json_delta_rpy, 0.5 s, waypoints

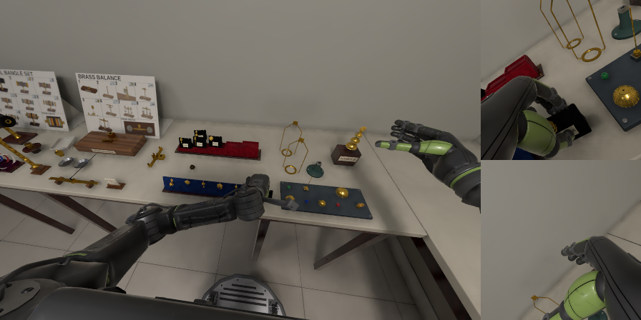R 452 -323 310, 68 70 -20, 72 -70 0, 96, tips 15 -12 123, 21 106 124, 4 106 125, -13 107 122, -28 104 102. L 423 -45 32, 18 -16 -97, -98 7 -19, 17, tips 15 -30 124, 24 -63 125, 7 -62 125, -10 -40 66, -21 -39 59. Base. Camera 101 7 552, 68 8 -73, 11 -99 0

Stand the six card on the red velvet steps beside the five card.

{"right": {"position": {"x": 0.0, "y": 0.1, "z": 0.0}, "rotation": {"roll": 0.1, "pitch": 0.1, "yaw": 0.0}, "thumb": {"thumb_x": 0.0, "thumb_y": 0.1, "thumb_z": 0.0}}, "left": {"position": {"x": 0.3, "y": -0.2, "z": 0.0}, "rotation": {"roll": 0.1, "pitch": 0.0, "yaw": 0.2}, "grip": 0.00, "thumb": {"thumb_x": 0.1, "thumb_y": -3.6, "thumb_z": -0.8}, "index": {"index_x": -0.8, "index_y": 5.3, "index_z": -0.7}, "middle": {"middle_x": 0.1, "middle_y": 5.0, "middle_z": -0.6}, "ring": {"ring_x": 0.0, "ring_y": 0.0, "ring_z": 0.2}, "little": {"little_x": 0.3, "little_y": 0.0, "little_z": 0.0}}}
